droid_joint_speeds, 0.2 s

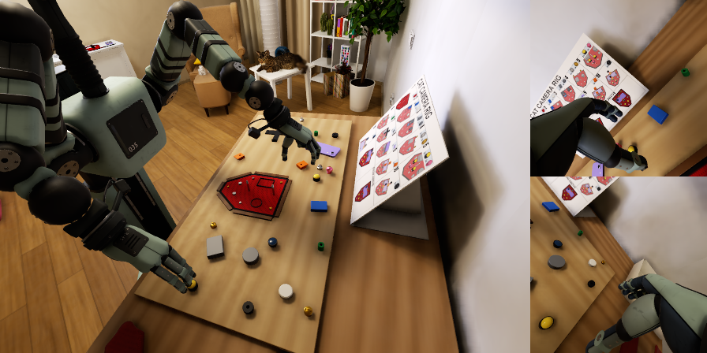R joints 154 -11 -47 124 -45 -4 -14, 455 -330 185, 0 0 -100, 100 0 0, 81, tips 13 -10 103, 18 89 104, 3 90 105, -11 90 102. L joints 138 -5 28 85 31 -16 6, 609 62 162, -1 0 -100, -100 -8 1, 66, tips 13 1 105, 20 -77 105, 5 -77 105, -8 -33 55. Torso joints 653. Base. Camera 743 -467 590, -32 68 -66, 94 32 -11

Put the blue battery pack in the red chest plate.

[0.00, 0.00, 0.00, 0.00, 0.00, 0.00, 0.00, 0.00, 0.000, 0.000, 0.000, 0.000, 0.000, 0.000, 0.000, 0.000, 0.000, 0.000, 0.000, 0.000, -0.80, -0.40, -0.17, -0.93, 0.06, -0.04, 0.12, 0.25, 0.000, -0.011, 0.000, 0.000, 0.008, 0.001, 0.000, 0.010, 0.000, 0.000, 0.000, 0.000, 0.000, 0.000, 0.000, 0.00]
